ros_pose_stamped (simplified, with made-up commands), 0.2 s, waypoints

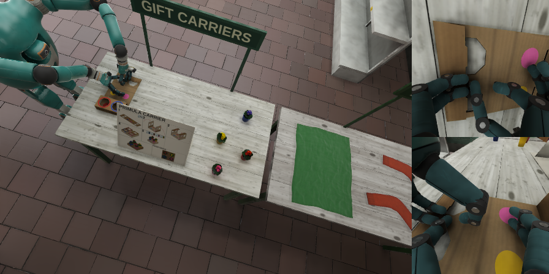R 556 83 20, 82 20 -54, 28 -96 8, 102, tips 0 -60 145, 12 59 147, -12 59 147. L 548 132 13, 1 -25 -97, 3 -97 25, 38, tips 0 29 129, 12 -26 130, -12 -26 130. Base. Camera 1196 -585 1240, 0 39 -92, 95 30 12
right_pose: {position: {x: 0.5562, y: 0.0825, z: 0.0203}, orientation: {x: -0.866, y: -0.145, z: -0.476, w: 0.036}}
right_gripper: {position: 0.1019}
right_thumb: {thumb_x: 0.0000, thumb_y: -0.0601, thumb_z: 0.1451}
right_index: {index_x: 0.0115, index_y: 0.0588, index_z: 0.1465}
right_middle: {middle_x: -0.0115, middle_y: 0.0589, middle_z: 0.1465}
left_pose: {position: {x: 0.5480, y: 0.1318, z: 0.0133}, orientation: {x: 0.992, y: 0.015, z: 0.005, w: 0.124}}
left_gripper: {position: 0.0377}
left_thumb: {thumb_x: 0.0000, thumb_y: 0.0286, thumb_z: 0.1295}
left_index: {index_x: 0.0115, index_y: -0.0262, index_z: 0.1302}
left_middle: {middle_x: -0.0115, middle_y: -0.0263, middle_z: 0.1300}
base: {forward: 0.0000, left: 0.0000, turn_left: 0.000}

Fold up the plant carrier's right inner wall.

right_pose: {position: {x: 0.5552, y: 0.0831, z: 0.0100}, orientation: {x: -0.870, y: -0.151, z: -0.469, w: 0.028}}
right_thumb: {thumb_x: 0.0000, thumb_y: -0.0621, thumb_z: 0.1460}
right_index: {index_x: 0.0115, index_y: 0.0590, index_z: 0.1462}
right_middle: {middle_x: -0.0115, middle_y: 0.0560, middle_z: 0.1473}
left_pose: {position: {x: 0.5485, y: 0.1475, z: 0.0246}, orientation: {x: 0.992, y: 0.015, z: 0.004, w: 0.126}}
left_gripper: {position: 0.0408}
left_thumb: {thumb_x: 0.0000, thumb_y: 0.0293, thumb_z: 0.1297}
left_index: {index_x: 0.0115, index_y: -0.0295, index_z: 0.1319}
left_middle: {middle_x: -0.0115, middle_y: -0.0300, middle_z: 0.1320}
base: {forward: 0.0008, left: -0.0003, turn_left: 0.000}
